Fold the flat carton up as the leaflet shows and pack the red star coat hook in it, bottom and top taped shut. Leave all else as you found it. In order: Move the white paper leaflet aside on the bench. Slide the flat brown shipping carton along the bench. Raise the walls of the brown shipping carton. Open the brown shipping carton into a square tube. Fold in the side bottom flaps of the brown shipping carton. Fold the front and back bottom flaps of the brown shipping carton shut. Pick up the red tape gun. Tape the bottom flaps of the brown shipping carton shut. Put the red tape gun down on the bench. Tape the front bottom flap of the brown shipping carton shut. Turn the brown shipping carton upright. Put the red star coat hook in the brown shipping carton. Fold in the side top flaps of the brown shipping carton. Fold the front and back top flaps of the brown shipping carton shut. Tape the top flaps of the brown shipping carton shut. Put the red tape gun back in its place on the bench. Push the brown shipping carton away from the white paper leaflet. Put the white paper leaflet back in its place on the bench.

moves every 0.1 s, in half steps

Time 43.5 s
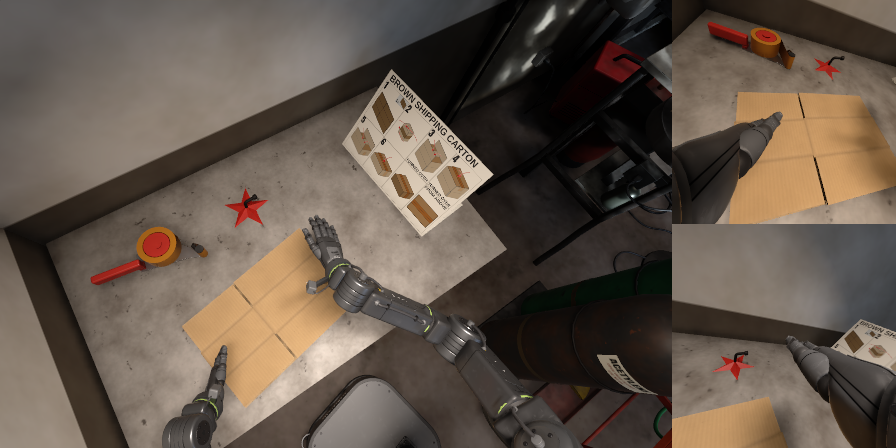C569 R506719309453588512500486599025t546587562i523620581m504629585r485622582l466604570e594711255 L468736240577557529562445444025t547413563i522379582m504372586r485378582l467397571e471703141

R528508520462512524500 L466494497520474480500
R528512517460508525500 L466498497520470483500
R530518513462506527500 L469500497518468487500
R528522509462504527500 L470502496517466489500
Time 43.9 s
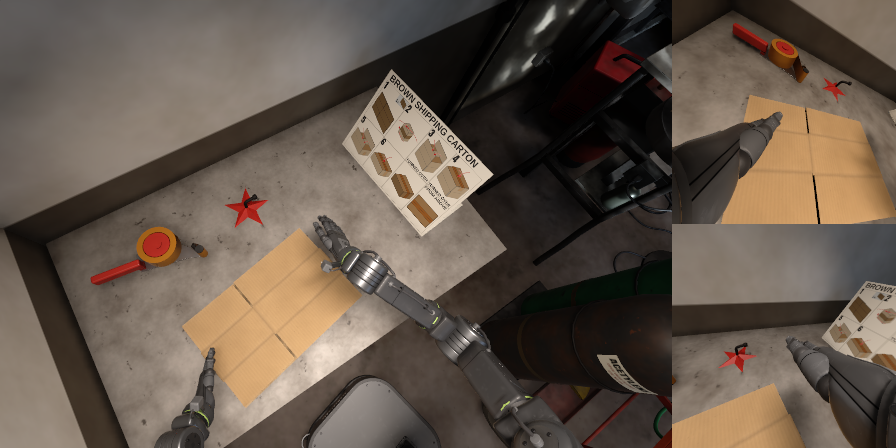C569 R510721312441581495505510599025t546587562i523620581m504629585r485622582l466604570e596711255 L462735240575546548566445449025t547413563i522379582m504372586r485378582l467397571e473705137

R528526506463502528500 L472502497516466490500
R527528502464502530500 L472502497514464492500
R527532499464502530500 L473504498513464493500
R527534493464502532500 L475504497510462493500
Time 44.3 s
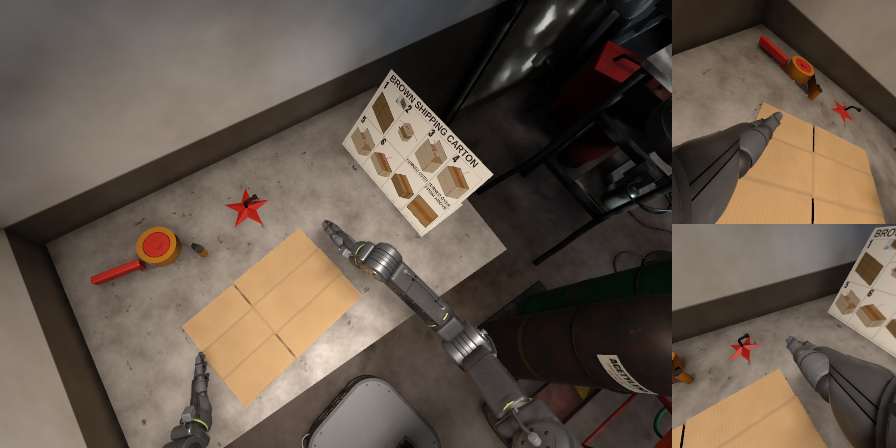C569 R514726312428567480502531595025t546587562i523620581m504629585r485622582l466604570e600713252 L457736240565538565573445459025t547413563i522379582m504372586r485378582l467397571e477708133

R524536490464500532500 L477504497509462494500
R524536487466500534500 L477504497507462496500
R523538486469500534500 L479508498506462494500
R523542480469502534500 L479508498504462496500
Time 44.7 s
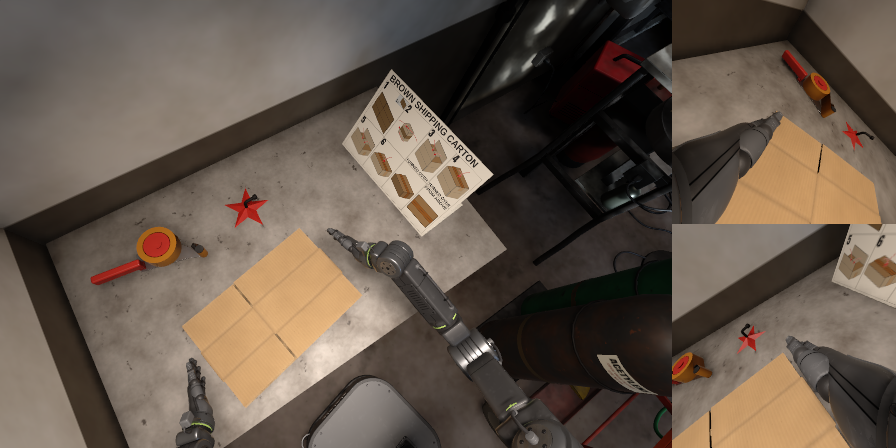C569 R517731310418549469496547588025t546587562i523620581m504629585r485622582l466604570e604716248 L453736240553534578578444472025t547413563i522379582m504372586r485378582l467397571e481712131

R520540480470502532500 L482508498503462494500
R516528485479502524500 L486506497
R509514492489502514500 L493502499501486499500
hold
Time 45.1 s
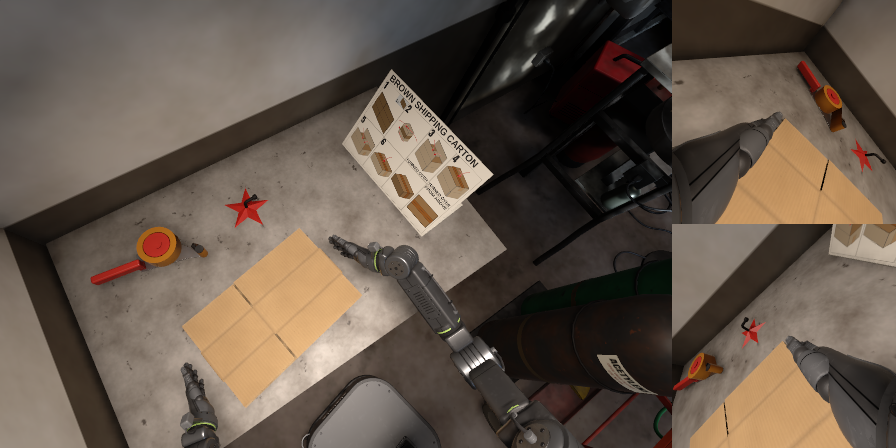C569 R519736307412531465488558581025t546587562i523620581m504629585r485622582l466604570e606718243 L449737241540532586580442484025t547413563i522379582m504372586r485378582l467397571e485715131

hold
L501500499
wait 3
L503498500
hold
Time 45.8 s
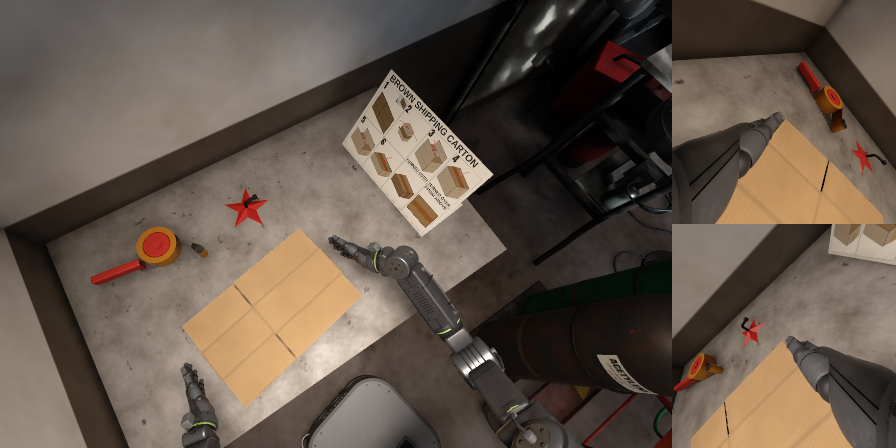C569 R519736307412531465488558581025t546587562i523620581m504629585r485622582l466604570e606718243 L449738241539531586580443484025t547413563i522379582m504372586r485378582l467397571e485715131

L503498500
hold
hold
R497526491 L503526500
R493554487 L504552501
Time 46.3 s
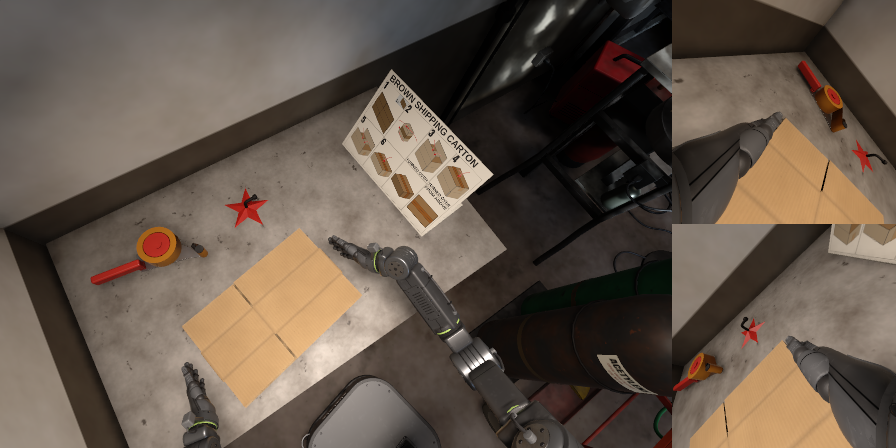C569 R519737307412531465488558581025t546587562i523620581m504629585r485622582l466604570e606719243 L450738241539531586580443484025t547413563i522379582m504372586r485378582l467397571e486715132

R490568484 L507566504
R490560487 L508560506
R487538484 L514542511e507504516
R483518480 L520524514501500499500
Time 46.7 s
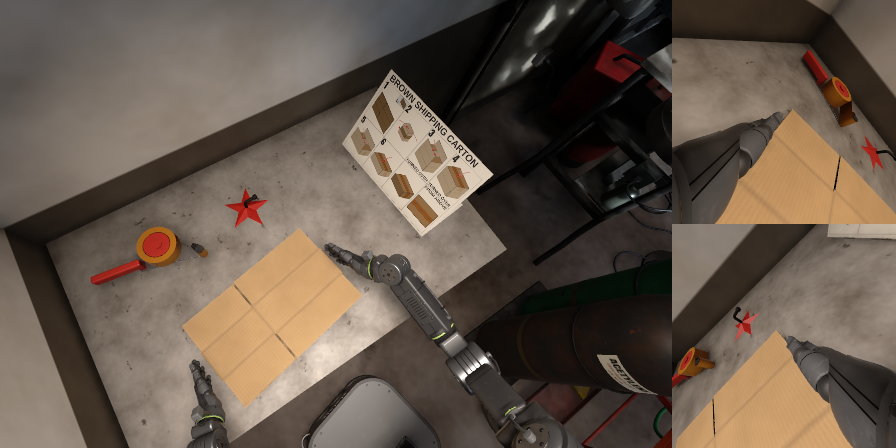C569 R517747305412531465488558581025t546587562i523620581m504629585r485622582l466604570e604720240 L451749243539531586580443484025t547413563i522379582m504372586r486378582l468397571e488716134

R480506477 L515506513509500492500
R477500477 L513500507516500482500
R476500479r500500499 L506494503523500472500r497501501
R476498479 L503494500527500468500l497501501
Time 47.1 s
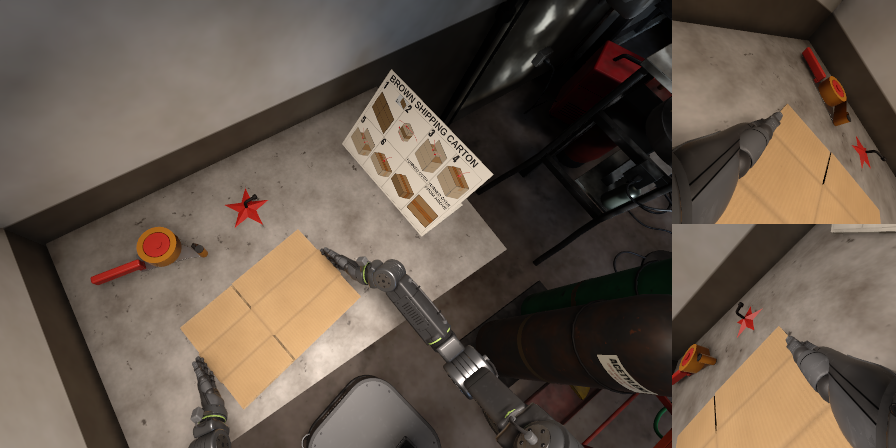C569 R513748301412532465489558581025t546587562i523620581m504630585r485624578l466605569e602721238 L452748244541521589576438480025t547413563i522379582m504372586r489376579l470395569e488716134

R475498474r500498502l500499501 L504494501528500466500
R473496473m499499501r501496505 L506496503528502466500l494503503
R473490476r501494508 L507498504528502469500r493504505l493504504
R475482477497498503500r501492511 L507500504528504469500r492507508l492505505
